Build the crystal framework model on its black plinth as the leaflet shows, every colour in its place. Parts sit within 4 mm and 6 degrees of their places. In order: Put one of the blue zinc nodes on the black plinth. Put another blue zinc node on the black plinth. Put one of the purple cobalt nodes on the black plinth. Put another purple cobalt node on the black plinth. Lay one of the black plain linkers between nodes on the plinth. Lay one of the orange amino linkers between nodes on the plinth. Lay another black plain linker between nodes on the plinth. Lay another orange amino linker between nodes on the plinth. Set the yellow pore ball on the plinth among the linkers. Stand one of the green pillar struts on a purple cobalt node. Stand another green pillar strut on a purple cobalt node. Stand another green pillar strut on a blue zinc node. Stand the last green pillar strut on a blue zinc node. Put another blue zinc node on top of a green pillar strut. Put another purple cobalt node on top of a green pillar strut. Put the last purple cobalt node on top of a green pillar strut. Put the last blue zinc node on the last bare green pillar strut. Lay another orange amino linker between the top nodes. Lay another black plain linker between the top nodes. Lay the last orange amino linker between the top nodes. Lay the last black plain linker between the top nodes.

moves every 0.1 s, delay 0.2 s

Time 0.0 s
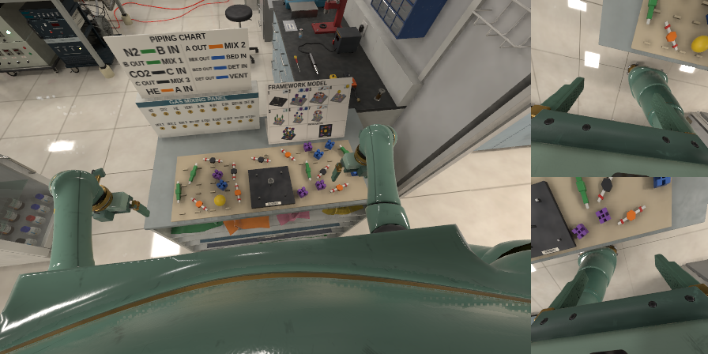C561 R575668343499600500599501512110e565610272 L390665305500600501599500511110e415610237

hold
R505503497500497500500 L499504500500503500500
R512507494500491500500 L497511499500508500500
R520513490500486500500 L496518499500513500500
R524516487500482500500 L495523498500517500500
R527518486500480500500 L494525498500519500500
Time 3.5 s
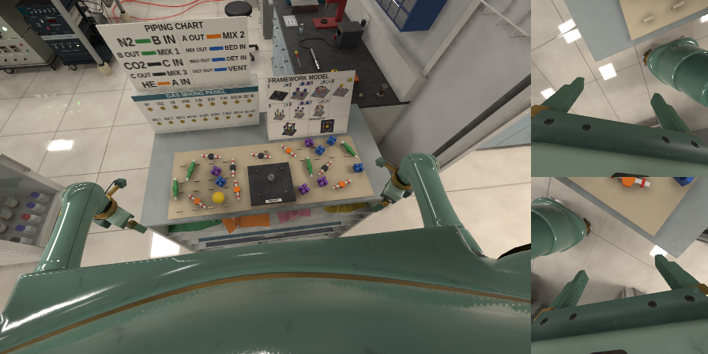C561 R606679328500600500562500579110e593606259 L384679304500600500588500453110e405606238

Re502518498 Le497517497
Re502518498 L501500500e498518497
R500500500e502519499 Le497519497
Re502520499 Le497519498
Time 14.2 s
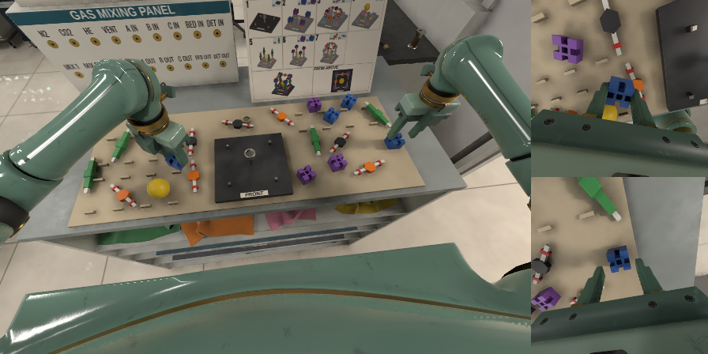C561 R593617348500600500599500510051e618575281 L448613324499600500593501462035e394577277

L550498481500477500500e525493523
L549498481500478499500e527493522
L540500484500481499500e524497517
L529503488500486499500
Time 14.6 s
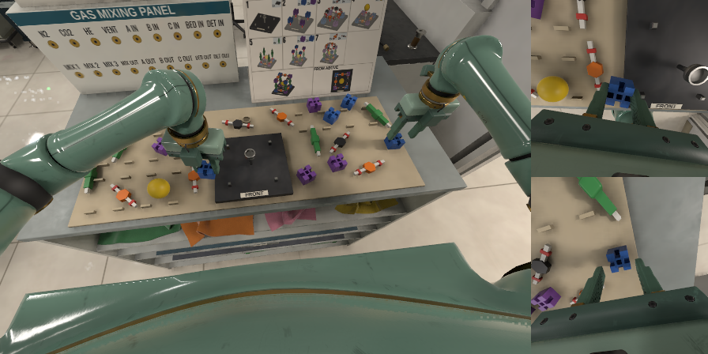C561 R593617348500600500599500510051e617575281 L468612316499600500600501495035e402574286

L515503494500492499500
L506501498
hold
L500499499
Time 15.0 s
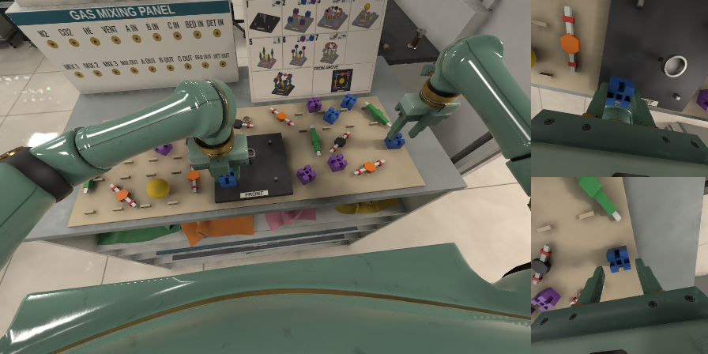C561 R593616348500600500599500510051e617575281 L478613312500600500599500513035e410573291

R500500500
R500503502 L499500499
R500507503 L499502499500501500500
R500512502e492510500 L499502499
R500515500 L499502499
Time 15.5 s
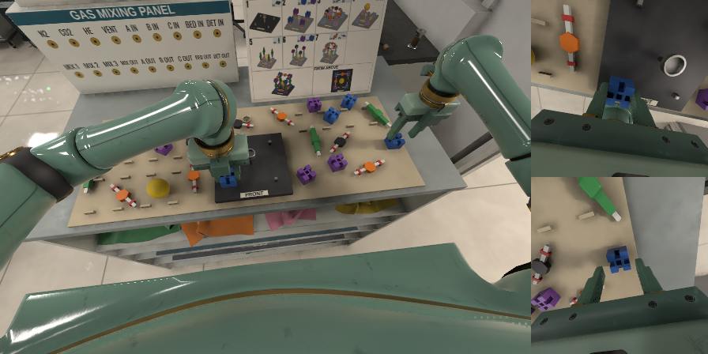C561 R593617348500600500599500510051e617575281 L478613312500600500599500512035e410573291

R500513499 L499505499
R500509500 L500510499500501501500
R500505500 L500512499
R500503500 L500511499500500500500
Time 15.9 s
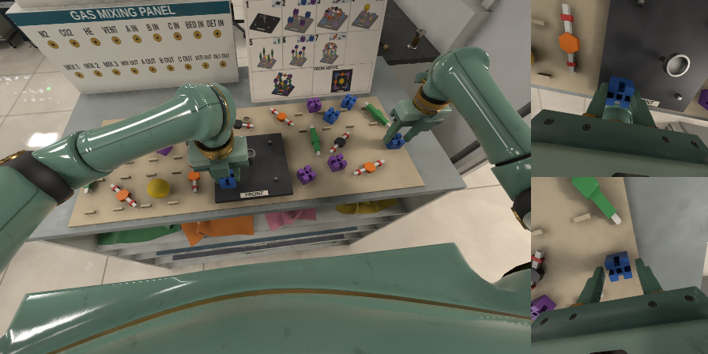C561 R593623349500600500599500510051e615579281 L478614312500600500599500512035e410575291

L500508499
L500505499
L500503499
R500500499
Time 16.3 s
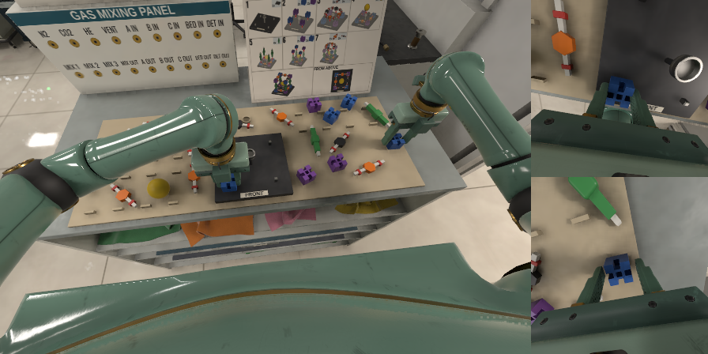C561 R593624349500600500599500510051e614580280 L478619311500600500599500511035e411578289

hold
hold
L500500500
hold
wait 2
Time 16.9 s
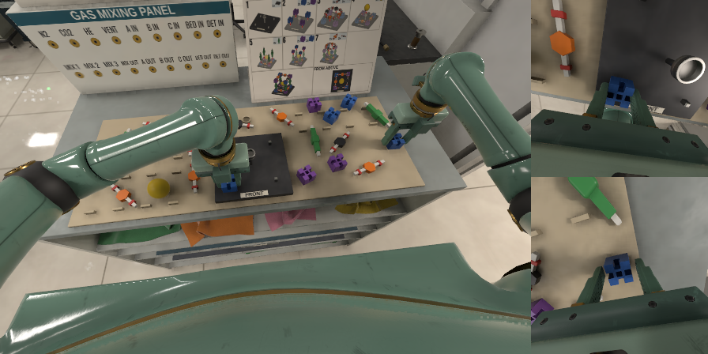C561 R593624349500600500599500510051e614580280 L478619312500600500599500511035e411578288

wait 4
R500500500500500500460 L500500500500500500512
R500500500500500500460
R500499500500500500460
R500499499500500500490
R500499499500500500490 L500499499
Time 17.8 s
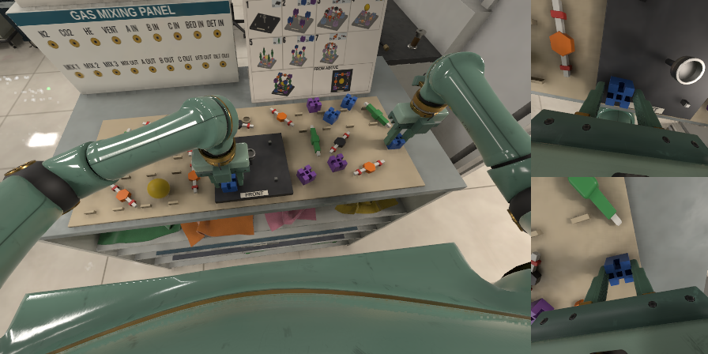C561 R593624349500600500599500510035e614580280 L478619312500600500599500511047e411578288

R498491500500500500490 L498491500
R497476500 L496479502500501500500
R483470500 L484474510500505500500
R463474499 L468478520500510500504e478487496
R445483499 L453489528500513500500e474497486
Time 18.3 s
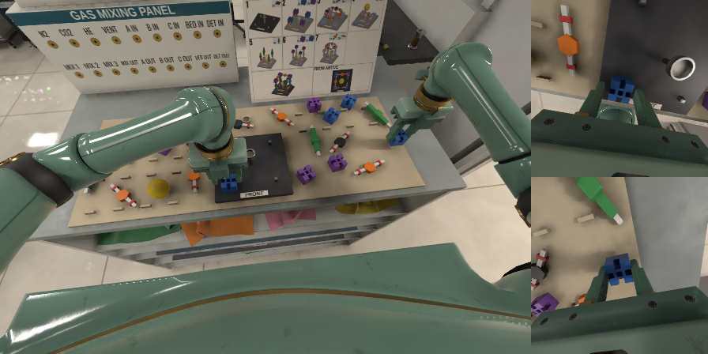C561 R592618349500600500599500510035e615578281 L477614312500600500600500510047e410575290

R435489499500499500500 L446499532500515500500e476505481
R431494498 L444505533500516500500e480508481
R430496498 L444507534500517500500e485509483
R430497498 L444507534500517500500e491508487
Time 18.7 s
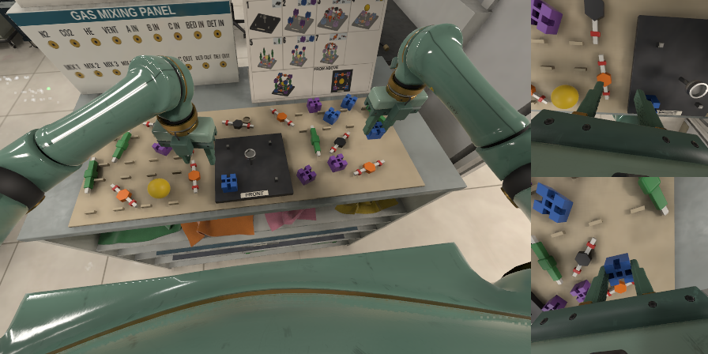C561 R570612348501600500599499511035e611575289 L458611324500600500600500491051e400573286

R430498498 L444508534500516501500e496508491
R431499498500499501500 L451510529501514501500e500508494
R431500498 L463512522501511501500e504509496
R431501498 L477510514501507501500
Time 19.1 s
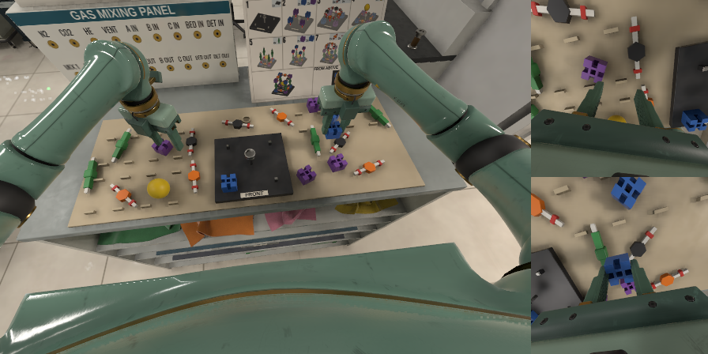C561 R544611347501600500599499511035e596576301 L438613337501600499595499470051e396576280

R431502497e445502515
R439503498e448504509 L499501501
R452505498501499501500e457505503
R471505498
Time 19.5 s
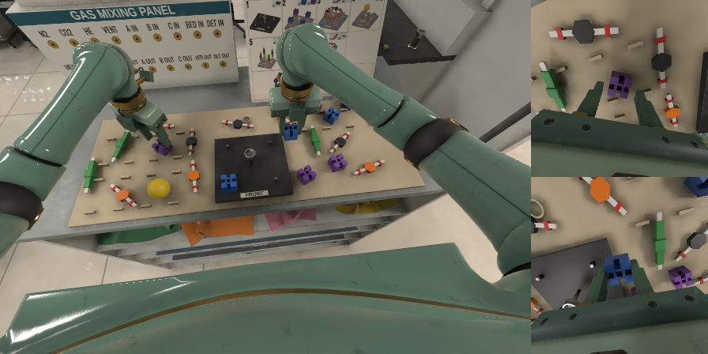C561 R512612346501600499599499512035e575576310 L427617343500600500591500460051e397578279

R488503499
R498501500
hold
hold
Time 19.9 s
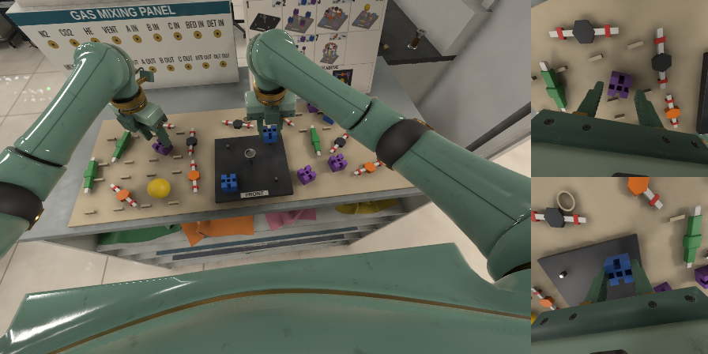C561 R502614346500600500599500513035e563577310 L427617343500600500592500460051e397578279

R501501498 L500502500
R502502497500499500500 L500506500
R502505497 L500510500
R501509499 L500513499
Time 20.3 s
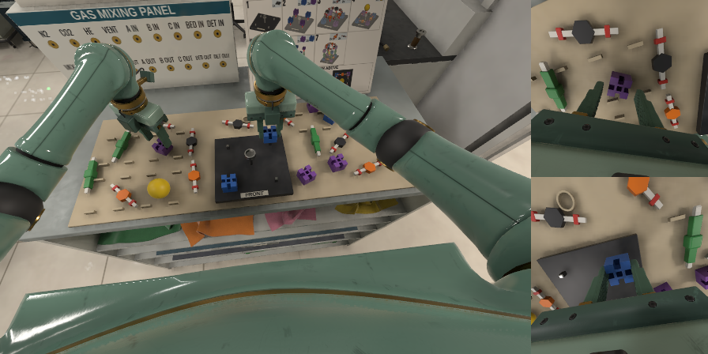C561 R502614345500600500599500513035e563577310 L427618344500600500592500460051e397578279

R501512499 L500512499
R500512499 L500509500
R501510500 L500505500
R501507500
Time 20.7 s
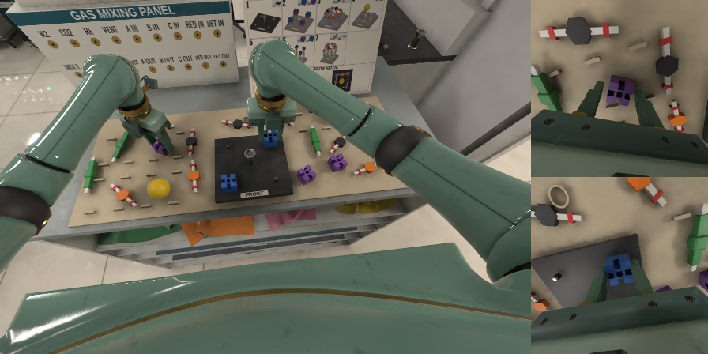C561 R502617345500600500599500514035e563580309 L427622344500600500592500460051e399581278

R501503500
hold
hold
R500500500
hold
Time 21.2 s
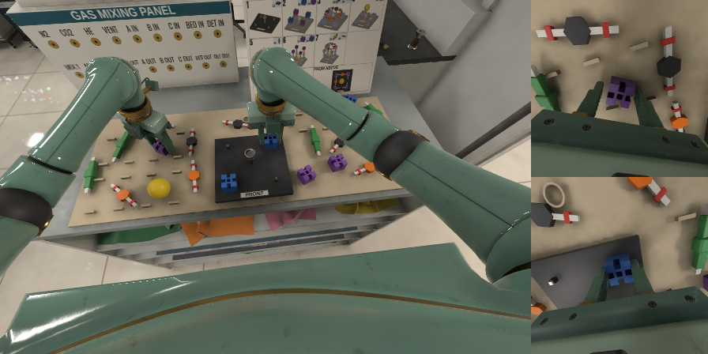C561 R502620345500600500599500514035e563581308 L427624344500600500592500460051e399582278

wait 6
R500500500500500500512 L501500500500500500460
L501500500500500500460
L500500499500500500463
hold
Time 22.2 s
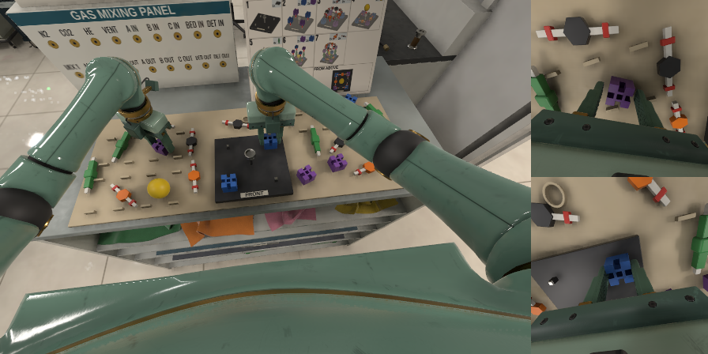C561 R502620345500600500599500513048e563581308 L427624344500600500592500460037e399582278

R500499499 L500499499
R502489499 L502489500
R505476498 L504475500500499500500
R520472494500498500500 L519471499500494500500
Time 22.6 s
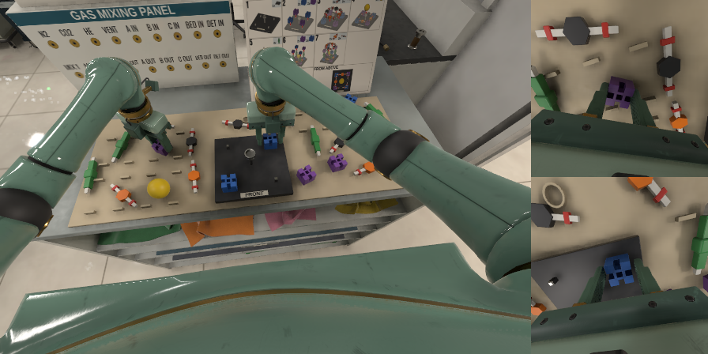C561 R502620345500600500599500514047e562581308 L427624344500600500592500460035e399582278

R539478487500496500503 L538477498500487500500
R556490482500494500500 L556485497500482500500
R564501478499493500500 L565491497500480500500e527494523
R566509477499493499500e563501472 L568496497500479499500e534497523
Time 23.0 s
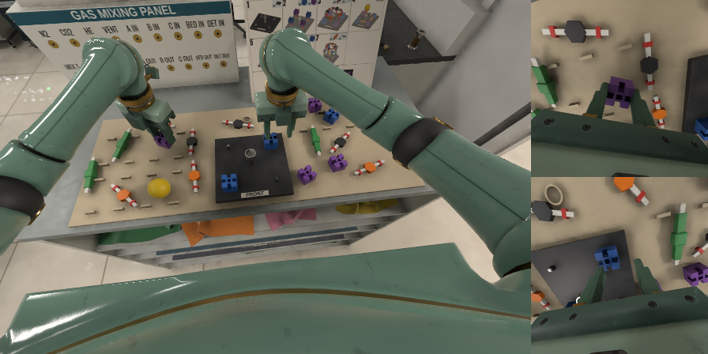C561 R511611342500600501599500516049e573576310 L435614343500600500595501468035e399576283

R565512477499494499500e560501466 L567498497500478499500e538496522
R556513480499495499500e548503464 L558499497500481500500e535496518
R544515484499495499500 L546501497500485500500
R526512491 L527502498501491499500
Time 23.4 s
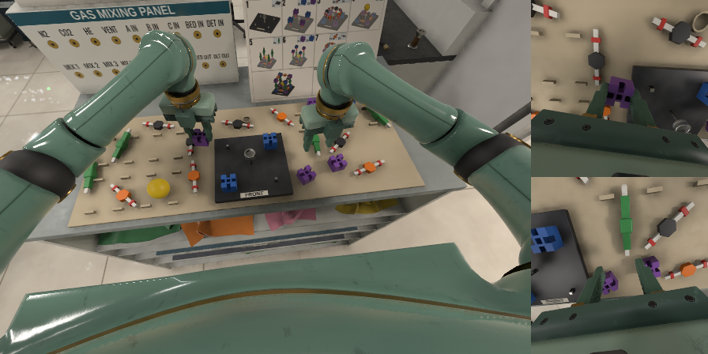C561 R536613334500600501597500525050e598576300 L462612342500600500600500498035e412573292

R510505496 L510501499501496499500
hold
hold
R502503499500499500500 L500501500
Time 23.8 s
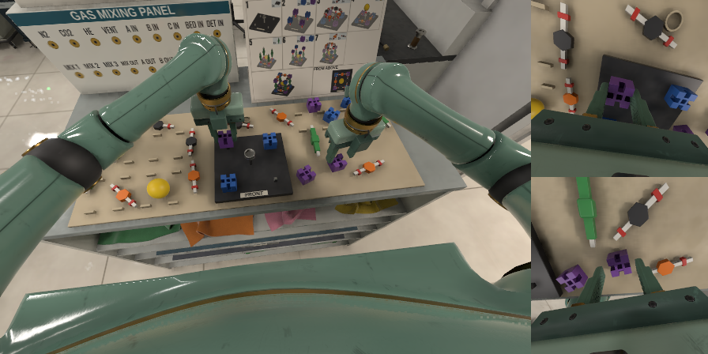C561 R548618330500600500595500530050e607578291 L475613341500600500599500513035e420573296

R502507498500498500500 L501504501
R501511498 L500510501500501500500
R500513499500499500500 L499515500
R500511499 L499515500
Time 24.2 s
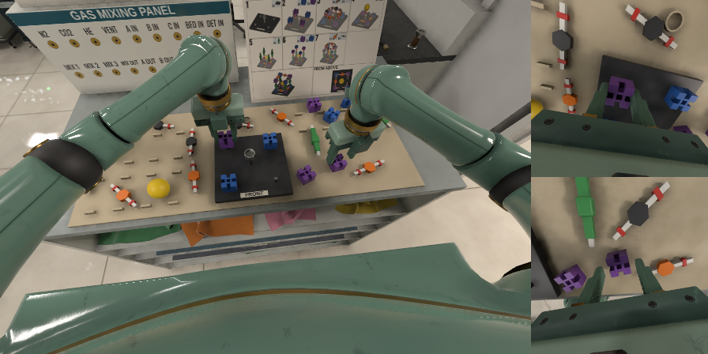C561 R549619329500600500595500531050e608578290 L475614342500600500599500513035e420573295

R500508499 L500511500
R500505500 L500506500
hold
R500501500
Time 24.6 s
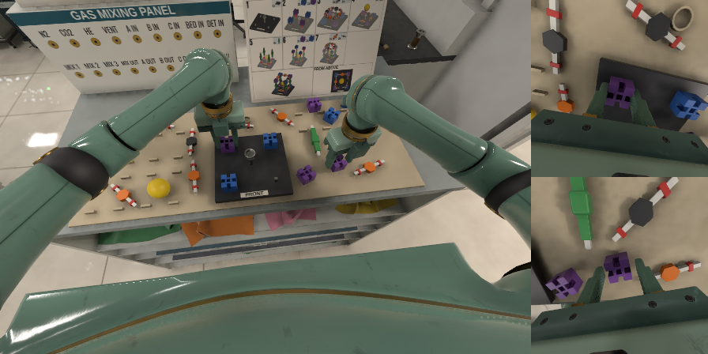C561 R549623329500600500595500532050e607581288 L475619342500600500599500512035e421577294

hold
hold
hold
R499499500500500500460 L500500500500500500512
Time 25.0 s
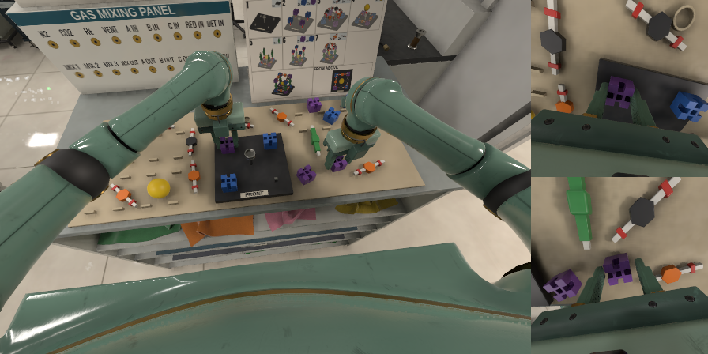C561 R549624329500600500595500532050e607581288 L475620342500600500599500512035e421577294

R500499500500500500460
R500500500500500500463
hold
R499492499 L499492500
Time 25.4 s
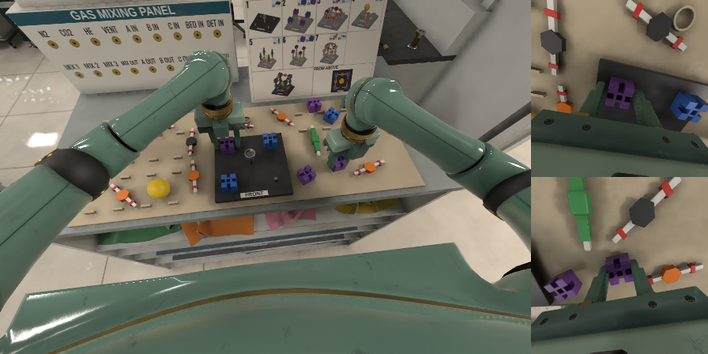C561 R549624329500600500595500532035e607581288 L475620342500600500599500512047e422577294

R497479499e502490508 L496479501
R487471496500502500500e497486516 L485474504
R470472490500504500500 L468478508e480489500
R453478485500506500500 L454492512500501500496e477497493
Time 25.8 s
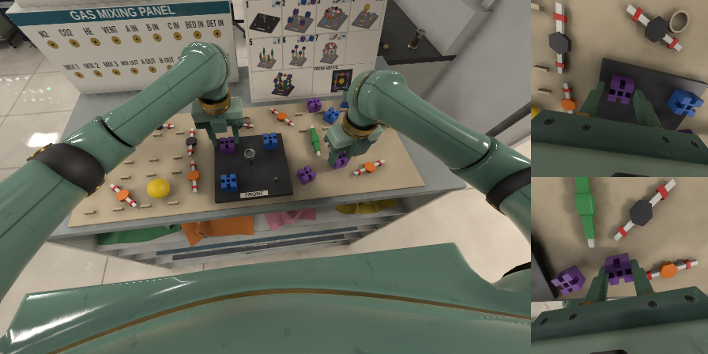C561 R548619329500600500595500531035e607579289 L473614342500600500599500512047e420575295

R442485482500507500500 L448506514500502500500e478504488
R438493480500508501500 L453515512e483508487
R438500479500508501500 L461516510500501500500e488509489
R444504481499507501500 L474511507
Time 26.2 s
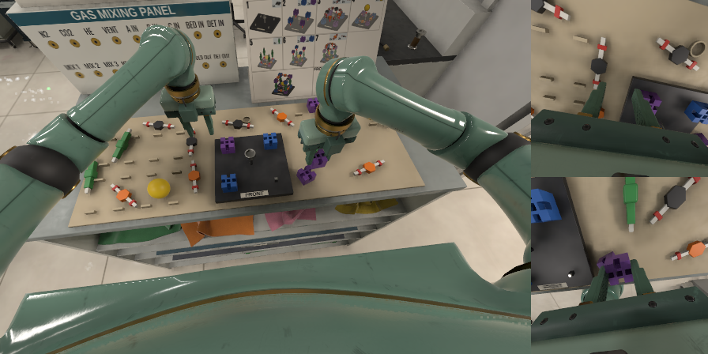C561 R532612324501600500597499524035e598574301 L458612347500600500599500510043e412573292

R455507485500506501500 L487506503
R471506490500504501500
R488503495
hold
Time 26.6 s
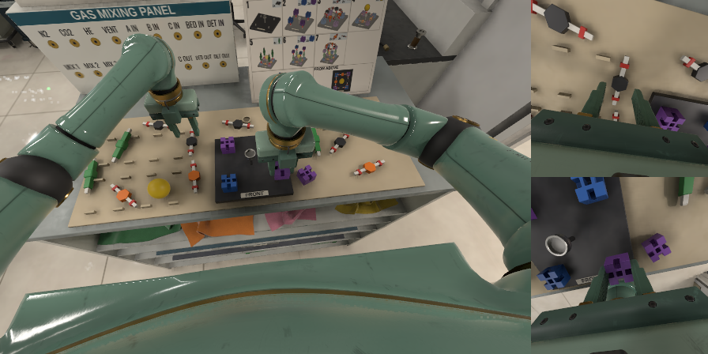C561 R508613315501600500599499513035e580574309 L446617350500600500600500509043e408575289

hold
hold
R500500499 L501504499500501500500
R501501499500499500500 L501508499
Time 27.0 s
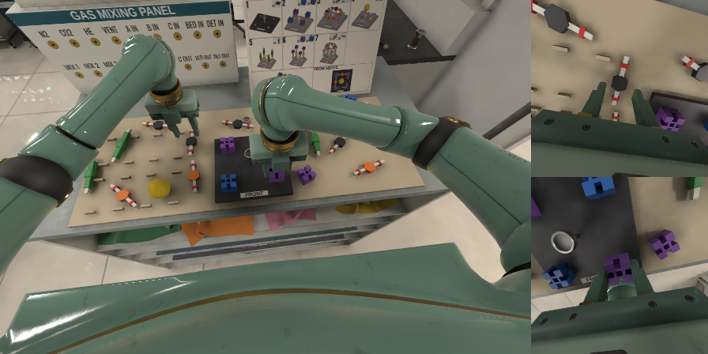C561 R506614315500600500599500513035e577575310 L446617350500600500600500510043e408575289

R501502499 L501514499
R501503499500499500500 L500517500
R501506499e500509495 L500515499
R501509499 L500510499
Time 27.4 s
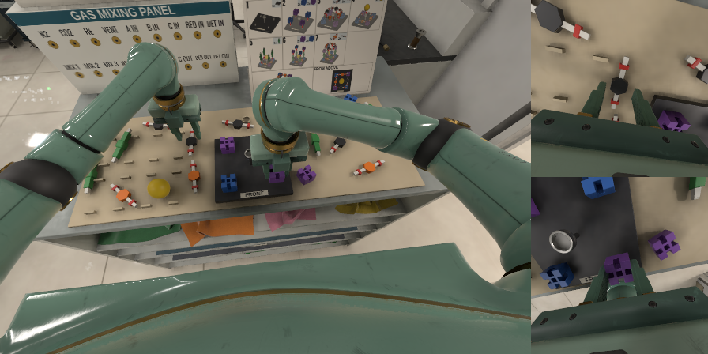C561 R506614315500600500599500514035e577576309 L446622350500600500600500509043e409577288

R501512499 L500506500
R500512499 L501503500
R500509500
R500505500 L500500499
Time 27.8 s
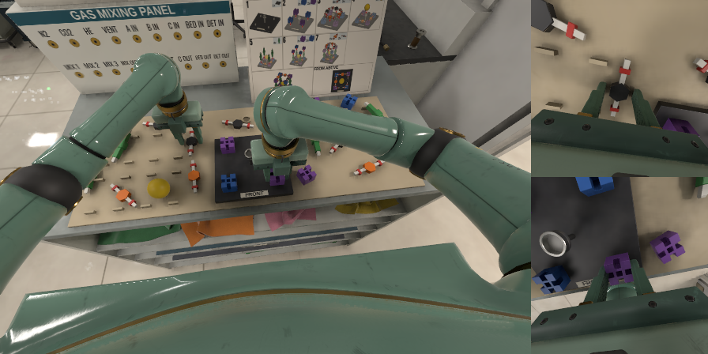C561 R507618314500600500599500514035e577579307 L446626350500600500600500509043e410579287

R500502499
hold
hold
R500500500
hold
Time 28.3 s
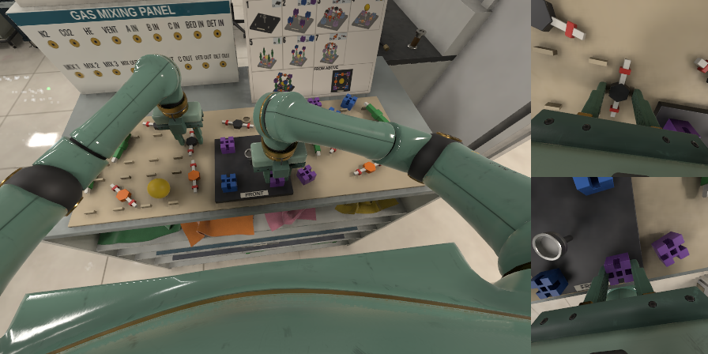C561 R507620315500600500599500514035e577581306 L446626350500600500600500509043e410580287

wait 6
R500500500500500500512 L500500500500500500460
L500500500500500500460
L501499500500500500460
R500499499 L501499499500501500490
